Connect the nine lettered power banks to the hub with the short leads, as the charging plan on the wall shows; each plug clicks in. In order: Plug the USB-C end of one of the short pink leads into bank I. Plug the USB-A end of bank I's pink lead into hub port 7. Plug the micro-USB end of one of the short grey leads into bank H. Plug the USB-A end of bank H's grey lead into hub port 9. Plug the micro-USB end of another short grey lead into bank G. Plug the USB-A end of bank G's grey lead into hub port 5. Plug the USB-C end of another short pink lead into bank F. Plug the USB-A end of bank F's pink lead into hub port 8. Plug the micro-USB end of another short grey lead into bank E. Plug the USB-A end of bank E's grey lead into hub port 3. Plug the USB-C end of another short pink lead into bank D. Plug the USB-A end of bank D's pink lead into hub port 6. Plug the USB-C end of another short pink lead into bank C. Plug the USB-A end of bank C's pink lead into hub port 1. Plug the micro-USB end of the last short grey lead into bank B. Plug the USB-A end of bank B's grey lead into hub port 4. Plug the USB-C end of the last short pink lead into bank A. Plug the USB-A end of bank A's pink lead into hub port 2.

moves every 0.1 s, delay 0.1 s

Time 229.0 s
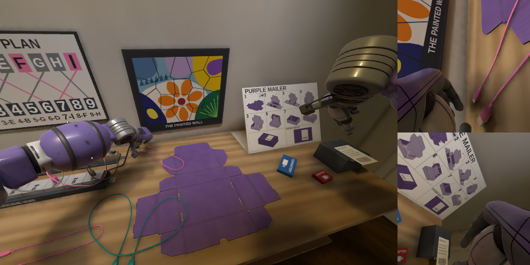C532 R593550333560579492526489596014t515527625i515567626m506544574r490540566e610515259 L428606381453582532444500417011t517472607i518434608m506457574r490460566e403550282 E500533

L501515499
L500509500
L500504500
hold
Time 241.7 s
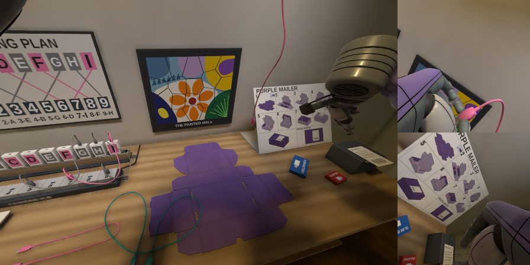C532 R593550333560579492526489596014t515527625i515567626m506544574r490540566e612515259 L526480340560542567574500433004t518467606i518440608m507455563r490457556e449490284 E500533

B498526507
B498529507
B498530507
B498532508
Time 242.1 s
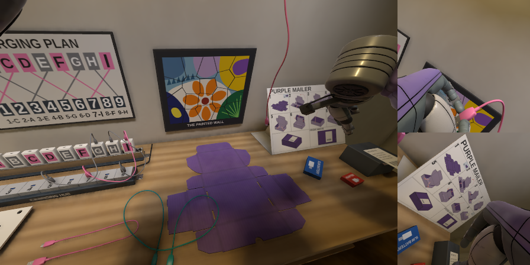C532 R593549333560579492526489596014t515527625i515567626m506544574r490540566e612515259 L526480340560542567574500433004t518467606i518440608m507455563r490457556e450491284 E500533

B498534509
B498536510
B497537510
B497538510
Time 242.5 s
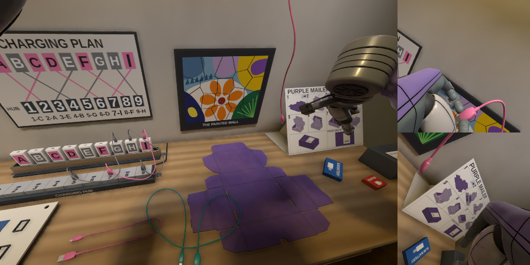C532 R593549333560579492526489596014t515527625i515567626m506544574r490540566e613515259 L526480340560542567574500433004t518467606i518440608m507455563r490457556e450490284 E500533

B497539510
B497540510
B497542511
B497542511
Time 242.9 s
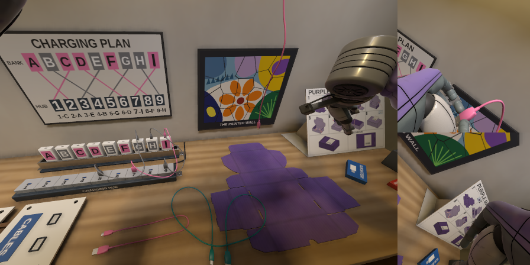C532 R593550333560579492526489596014t515527625i515567626m506544574r490540566e613515259 L526480340560542567574500433004t518467606i518440608m507455563r490457556e450490284 E500533

B497542511
B497542511
B497543511
B497542511
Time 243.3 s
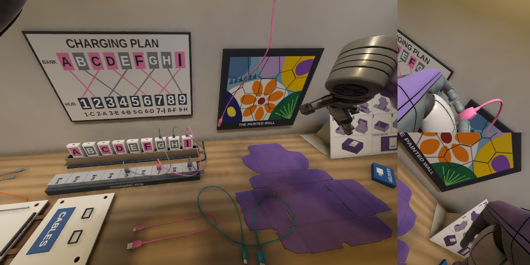C532 R593550333560579492526489596014t515527625i515567626m506544574r490540566e613515259 L526480340560542567574500433004t518467606i518440608m507455563r490457556e450490284 E500533

B497541511
B497542511
B498542511
B498541511
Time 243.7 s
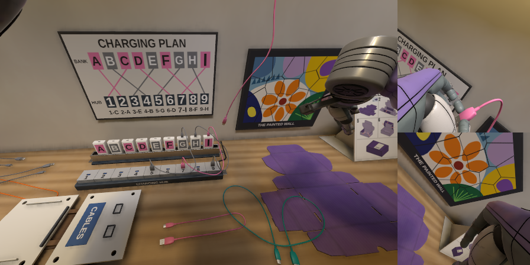C532 R593550333560579492526489596014t515527625i515567626m506544574r490540566e610515259 L526480340560542567574500433004t518467606i518440608m507455563r490457556e448490284 E500533

B497539510
B497538510
B497537510
B498536509
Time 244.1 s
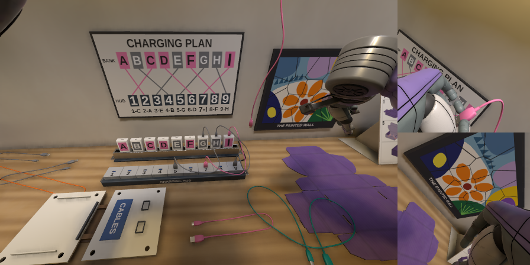C532 R593549333560579492526489596014t515527625i515567626m506544574r490540566e612515259 L526480340560542567574500433004t518467606i518440608m507455563r490457556e450491284 E500533

B498534509
B498532508
B498530508
B498529507
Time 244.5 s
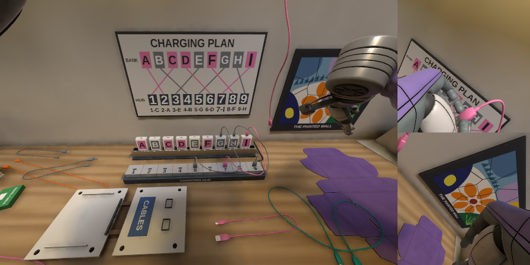C532 R593549333560579492526489596014t515527625i515567626m506544574r490540566e612515259 L526480340561542567574500433004t518467606i518440608m507455563r490457556e450490284 E500533

B498527507
B498524507
B499522506
B499520505
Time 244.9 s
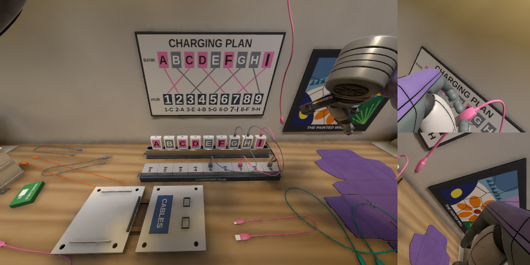C532 R593549333561579492526489596014t515527625i515567626m506544574r490540566e612515259 L526480340561542567574500433004t518467606i518440608m507455563r490457556e450490284 E500533

B499518504
B499515504
B499512503
B499509503
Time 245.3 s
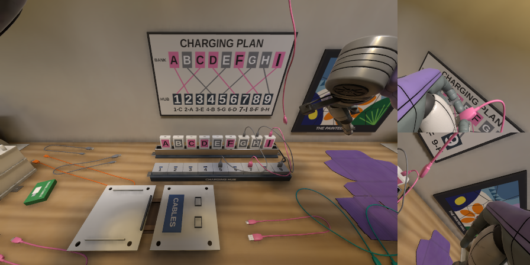C532 R593549333560579492526489596014t515527625i515567626m506544574r490540566e611515259 L526480340561542567574500433004t518467606i518440608m507455563r490457556e449491284 E500533

B500507502
hold
hold
hold
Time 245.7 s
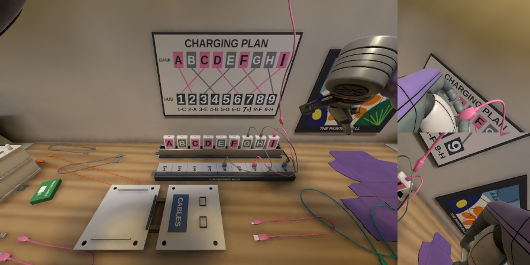C532 R593549333560579492526489596014t515527625i515567626m506544574r490540566e611515259 L526480340561542567574500433004t518467606i518440608m507455563r490457556e448491284 E500533

hold
Li502510494
hold
hold
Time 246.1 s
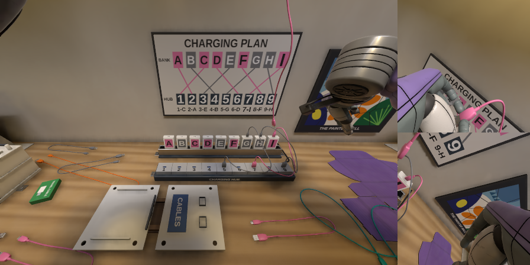C532 R593549333560579492526489596014t515527625i515567626m506544574r490540566e611515259 L526480340560542567574500433004t518467606i518440608m507455563r490457556e448490284 E500533

hold
hold
hold
hold
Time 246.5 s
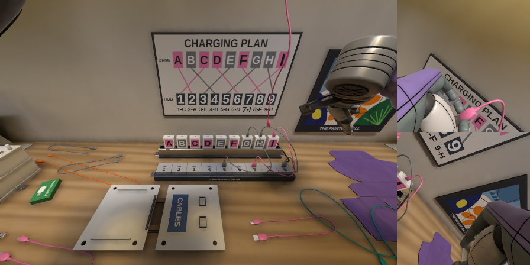C532 R593549333560579492526489596014t515527625i515567626m506544574r490540566e610515259 L526480340560542567574500433004t518467606i518440608m507455563r490457556e448490284 E500533

hold
hold
hold
hold
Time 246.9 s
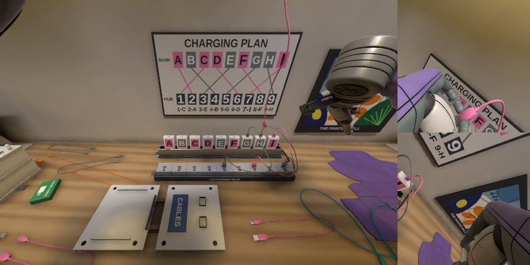C532 R593549333560579492526489596014t515527625i515567626m506544574r490540566e610515259 L526480340560542567574500433004t518467606i518440608m507455563r490457556e448490284 E500533

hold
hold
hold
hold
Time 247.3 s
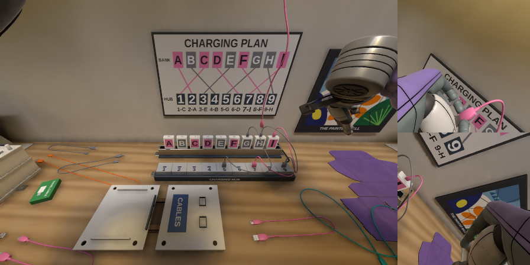C532 R593549333560579492526489596014t515527625i515567626m506544574r490540566e610515259 L526480340560542567574500433004t518467606i518440608m507455563r490457556e448490284 E500533

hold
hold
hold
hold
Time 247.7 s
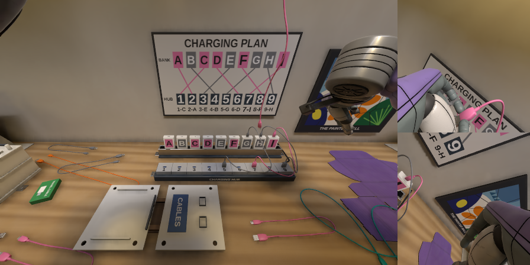C532 R593549333560579492526489596014t515527625i515567626m506544574r490540566e610515259 L526480340560542567574500433004t518467606i518440608m507455563r490457556e448490284 E500533

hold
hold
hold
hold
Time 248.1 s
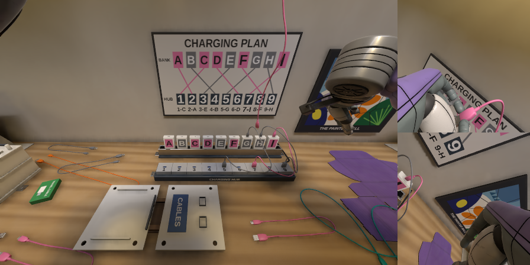C532 R593549333560579492526489596014t515527625i515567626m506544574r490540566e610515259 L526480340560542567574500433004t518467606i518440608m507455563r490457556e448490284 E500533

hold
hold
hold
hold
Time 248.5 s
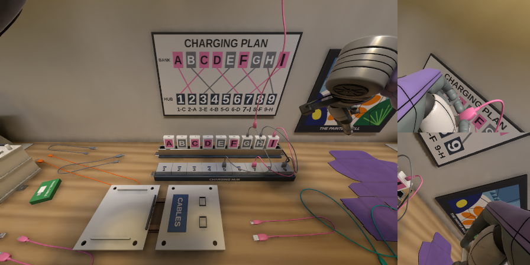C532 R593549333560579492526489596014t515527625i515567626m506544574r490540566e610515259 L526480340560542567574500433004t518467606i518440608m507455563r490457556e448490284 E500533

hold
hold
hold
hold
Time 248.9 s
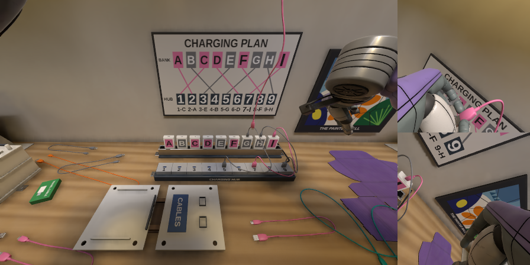C532 R593549333560579492526489596014t515527625i515567626m506544574r490540566e610515259 L526480340560542567574500433004t518467606i518440608m507455563r490457556e448490284 E500533

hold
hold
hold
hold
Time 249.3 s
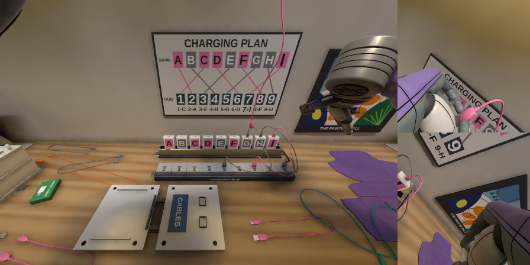C532 R593549333560579492526489596014t515527625i515567626m506544574r490540566e610515259 L526480340560542567574500433004t518467606i518440608m507455563r490457556e448490284 E500533

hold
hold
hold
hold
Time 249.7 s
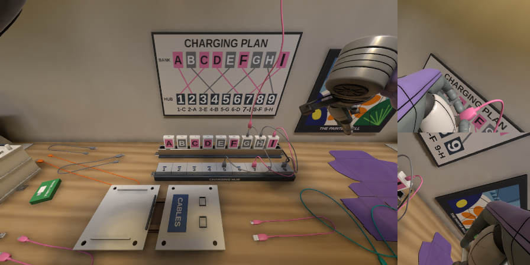C532 R593549333560579492526489596014t515527625i515567626m506544574r490540566e610515259 L526480340560542567574500433004t518467606i518440608m507455563r490457556e448490284 E500533

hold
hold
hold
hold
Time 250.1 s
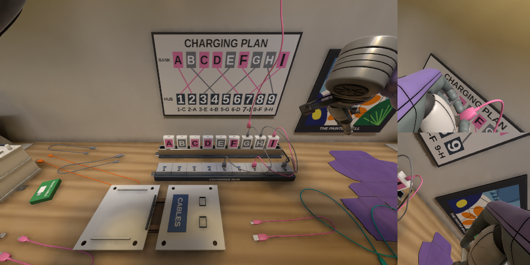C532 R593549333560579492526489596014t515527625i515567626m506544574r490540566e610515259 L526480340560542567574500433004t518467606i518440608m507455563r490457556e448490284 E500533

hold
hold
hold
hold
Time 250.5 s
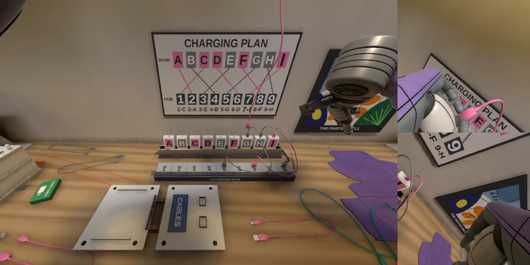C532 R593549333560579492526489596014t515527625i515567626m506544574r490540566e610515259 L526480340560542567574500433004t518467606i518440608m507455563r490457556e448490284 E500533

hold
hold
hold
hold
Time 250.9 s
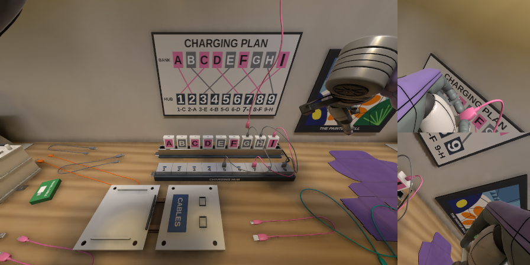C532 R593549333560579492526489596014t515527625i515567626m506544574r490540566e610515259 L526480340560542567574500433004t518467606i518440608m507455563r490457556e448490284 E500533

R489499500500501499500
R475497500499503498500
R456494500498505497500
R443492500497506496500e458479540
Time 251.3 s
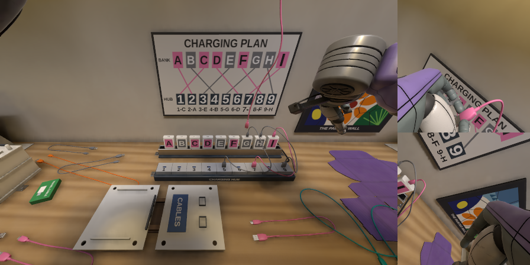C532 R587549333562578490529490595014t515527625i515567626m506544574r490540566e608513262 L526480340560542567574500433004t518467606i518440608m507455563r490457556e448491284 E500533

R436491500497507495500e448477542
R433491500497508494500e437470538
R434491500497508494500e430465529
R435491500497507495500e423464520
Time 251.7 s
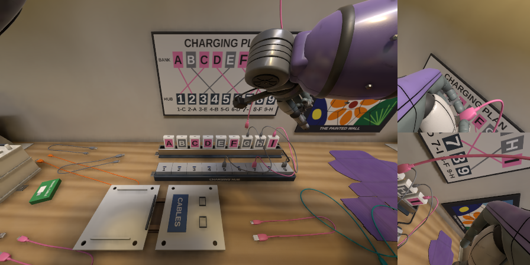C532 R561545332566573480538491592014t515527625i515567626m506544574r490540566e587504278 L526480340560542568575500433004t518467606i518440608m507455563r490457556e448490284 E500533

R436492501497507495500e423472513
R439493503498506496500e424482509
R450496512499504497500e438497508
R463499523499502498500
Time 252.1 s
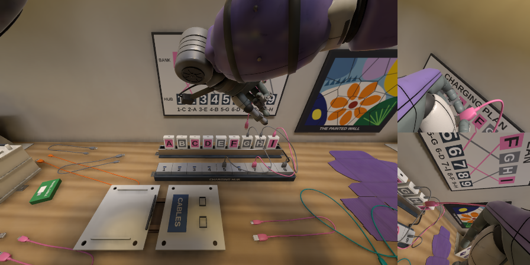C532 R536542333568567472546491588014t515527625i515567626m506544574r490540566e556492285 L526480340560542567575500433004t518467606i518440608m507455563r490457556e448490284 E500533

R473502532
R480503535500500500500
R483504537e468531513
R483504537e466537512
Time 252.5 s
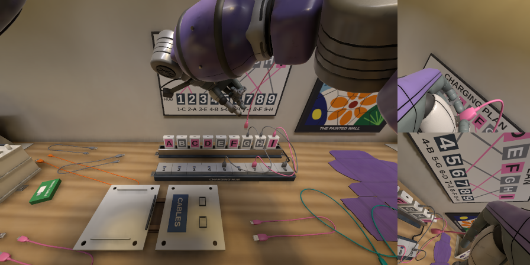C532 R524542345568566469548491588014t515527625i515567626m506544574r490540566e537498289 L526480340560542568575500433004t518467606i518440608m507455563r490457556e448490284 E500533

R487504530e470534508
R492503520e476524504 Lt499492497
R497502510e489513501
hold
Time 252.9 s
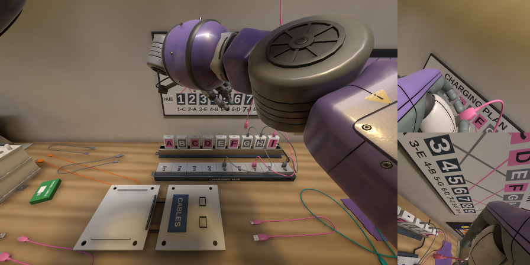C532 R519543356568567470547492588014t515527625i515567626m506544574r490540566e524512292 L526480340560542567575500433004t517467607i518441608m507455563r490457556e448491284 E500533

R501500501
hold
hold
hold
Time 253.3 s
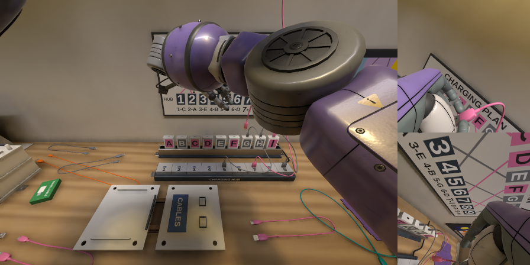C532 R519543356568567470547491588014t515527625i515567626m506544574r490540566e524513292 L526480340560542567574500433004t516467607i518441608m507455563r490457556e448490284 E500533

hold
hold
hold
hold
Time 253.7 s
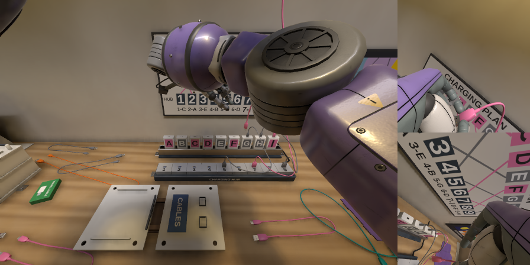C532 R519543356568567470547491588014t515527625i515567626m506544574r490540566e524513292 L526480340560542567574500433004t516467607i518441608m507455563r490457556e448490284 E500533

R503503501500503499500t500501500i500500499
R508508501501505499500
R514514502501509498500
R519517503501512498500
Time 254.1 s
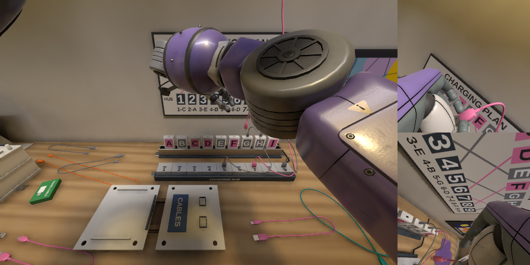C532 R521545357568566468551490585013t515527625i515566625m506544574r490540566e523514293 L526480340560542567574500433004t516467607i518441608m507455563r490457556e448490284 E500533

R520519502501513498500
R519518501501511498500t500501500i500499501
R517517499501508498500t500505499i500498500r500500499
R513513497501504499500t500501500i500499500r500500499
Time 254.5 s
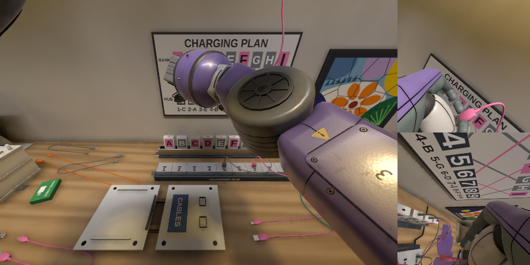C532 R529553357563565457565487575012t515528625i515566626m506544574r490540566e520523294 L526480340560542567574500433004t516467607i518441608m507455563r490457556e448490284 E500533

R511510495r500499500e522489505
R510509494t500498500r500500501e520485503
R508508494500501500500 Lt502492496
R505506495
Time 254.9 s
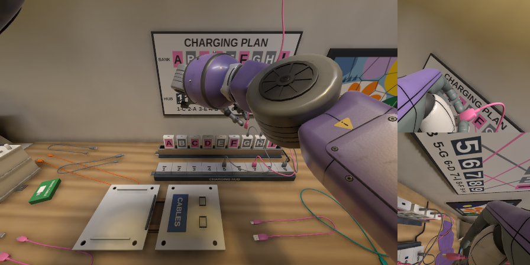C532 R533557355563565456566486574011t515529624i515565625m506544574r490540566e527520295 L526479340560542567574500433004t516467607i518441608m507455563r490457556e448490283 E500533

hold
hold
R500500500
hold
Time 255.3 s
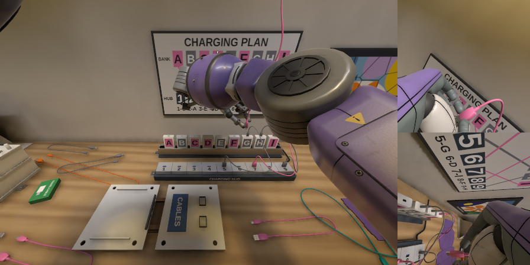C532 R534557354562565456567486573011t515528624i515565625m506544574r490540567e530519296 L526479340560542567574500433004t518466606i518441607m507455563r490457556e448490283 E500533

hold
hold
hold
hold
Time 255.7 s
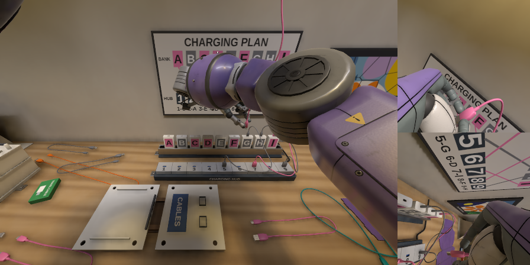C532 R534557354562565456567486573011t515528624i515565625m506544574r490540567e530519296 L526479340560542567574500433004t518466606i518441607m507455563r490457556e448490283 E500533

hold
R501500500498497499500
R502499499497495498500t500503500i500498500
R502499499498496498500t500505500i500496500
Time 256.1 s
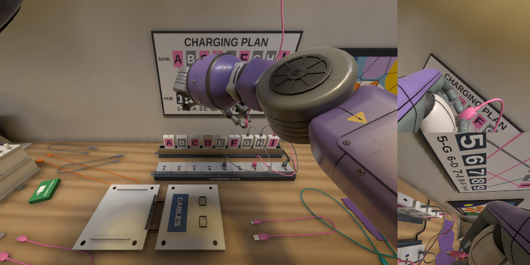C532 R535557354564563456564487575011t515528624i515565625m506544574r490540567e531519296 L526479340560542567574500433004t518466606i518441607m507455563r490457556e448490283 E500533

R501499500499498499500i500496500
Rt500504500i500495500
Rt500504500i500495500
Rt500504500i500495500
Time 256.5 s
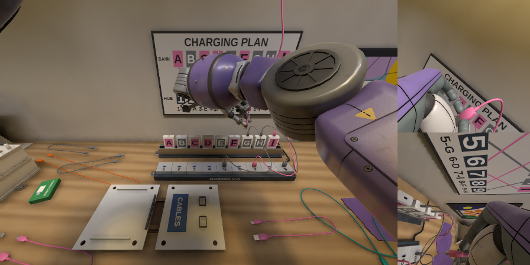C532 R535557354566562457562487577004t515534624i516560625m506544574r490540567e532517296 L526479340560542567574500433004t518466606i518441607m507455563r490457556e448490283 E500533

Rt500504500i501495500
Rt500504500i501495500
Rt500504500i501495500
Rt500502499i500497499r500500499
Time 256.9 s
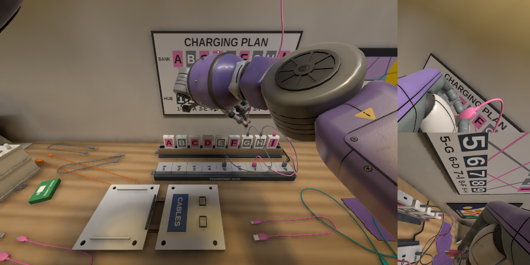C532 R535557354566562457562487577000t515537625i516556626m506544574r490540567e532517296 L526479340560542567574500433004t518466606i518441607m507455563r490457556e448490283 E500533

Rt501506497i501493497m500500498r500500498
Rt501511496i502490495m500500497r500500497
Ri502490496r500500497
Rm500500497r500500497
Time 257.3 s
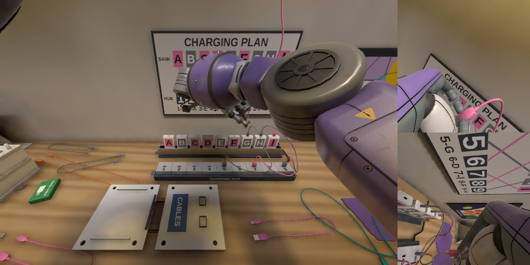C532 R535557354566562457562487577000t515538624i517554625m506544572r490540564e532517296 L526479340560542567574500433004t518466606i518441607m507455563r490457556e448490283 E500533

Rm500500497r500500497 Lt500493498
Rm500500497r500500497
Rm500500497r500500497
hold
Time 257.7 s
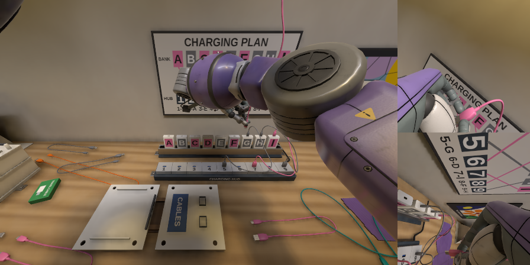C532 R535557354566562457562487577000t515539624i517555625m506544569r490540561e532517296 L526479340560542567574500433004t517467606i518441607m507455563r490457556e448490283 E500533

R499502502500498500500m500500497r500501497 L499502501
R498505507500493500500e507504502 L498507505
R498510514501487501500m500500497r500501498e513507505 L496515511
R498517523501479501500e519506504 L494523517
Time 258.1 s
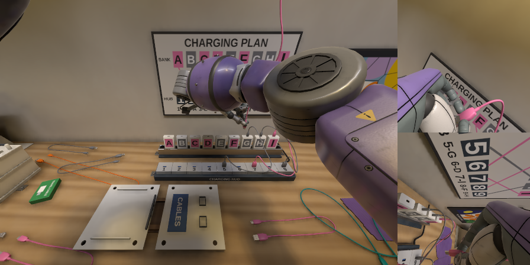C532 R535559356568562461557487581000t515539624i517555625m506544566r490541557e533519296 L525481341561542567574500433004t517467606i518441607m507455563r490457556e448491284 E500533

R497522529501473501500m500501498r500501499e523507504 L491531522
R497523531501470501500e527504502 L490532523
R497523530502471502500e526501501 L490533523
R498523525501475502500e524505501 L491534523
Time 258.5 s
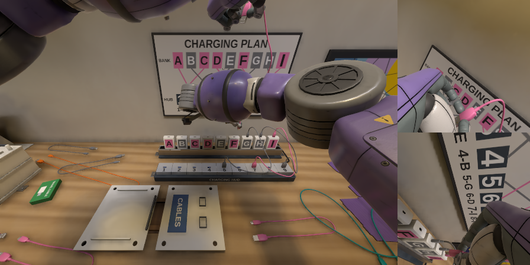C532 R534568368577563490524487596000t515539624i517555625m506545563r490542556e541521298 L522494350561542567574500433004t517467606i518441607m507455563r490457556e443497288 E500533

R499520518501482501500e516505501 L491532522
R500522509500490501500e510509502 L491533523
R500517504e506512502 L492528520e495510504
R500513501e504514502 L493523516e494514505
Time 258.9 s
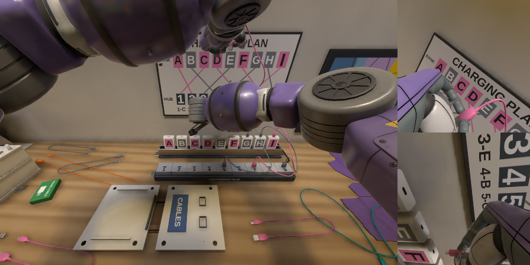C532 R533576375576564507503486599000t515539624i517555625m506545563r490542556e548524298 L518507359560542567574500433004t517467606i518441607m507455563r490457556e439506292 E500533

R500509500e503509500 L496515510
Re502505500
Rt502510496m500500499r500501499 L499502501
hold
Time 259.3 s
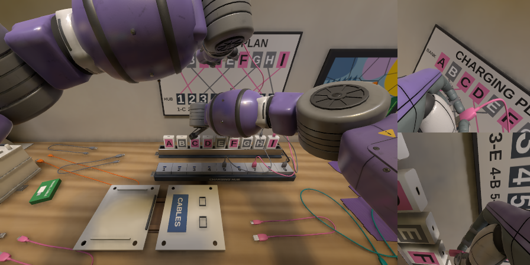C532 R533579376576565507503486599000t515539624i517555625m506545563r490542556e549528299 L517512363561542567574500433004t517467606i518441607m507455563r490457556e437510293 E500533

L500500500
hold
hold
R501501500
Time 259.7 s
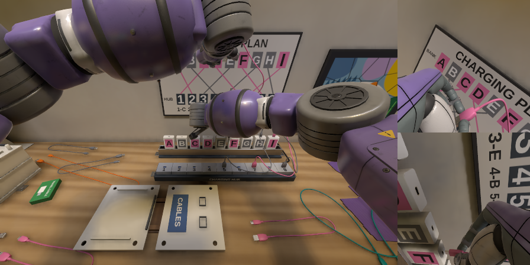C532 R533579376576565507503486599000t516539624i517555625m506545563r490543555e549528299 L516512363560542567574500433004t517467606i518441607m507455563r490457556e437511293 E500533

R502501500
R502502500
R501503500
R500503500
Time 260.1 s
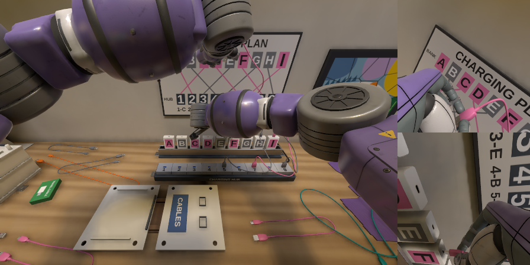C532 R534580376576565507503486599000t516539624i517555625m506545563r490543555e549529299 L516512363560542567574500433004t517467606i518441607m507455563r490457556e437510293 E500533

R500503500
R500503500
hold
R500501500
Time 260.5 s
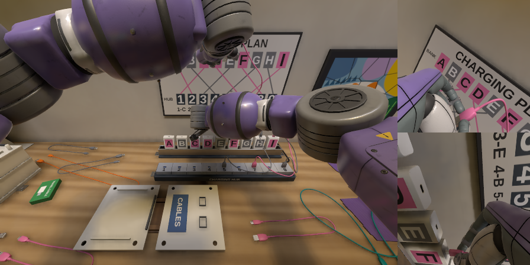C532 R534581376576565507503486599000t516539623i517555625m506545563r490543555e549529299 L516512363560542567574500433004t517467606i518441607m507455563r490457556e437510293 E500533

hold
hold
R501500500501500506500
R501499500501500512500
R502499500500500515500
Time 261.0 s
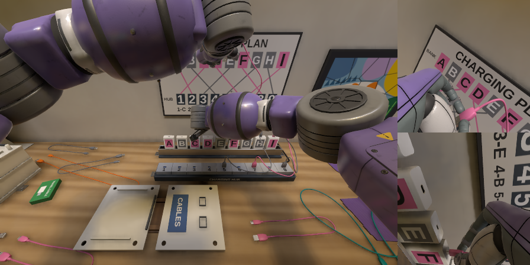C532 R534581376574567507503486599000t516539623i517555625m506545563r490543555e550529299 L516512363560542567574500433004t517467606i518441607m507455563r490457556e437510293 E500533

R502499500500500516500
R502499500500500516500e521494496
R502499500500500516500
R502499500500500516500
